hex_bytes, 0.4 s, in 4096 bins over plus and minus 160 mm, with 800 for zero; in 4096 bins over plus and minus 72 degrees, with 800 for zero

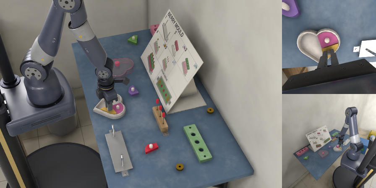R -172 1216 1166, -1 100 0, 46 0 -89, 13. Base. Camera 2063, -2 70 71, 100 3 0

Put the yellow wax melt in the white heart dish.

8037FF84D800800800FFF800800800
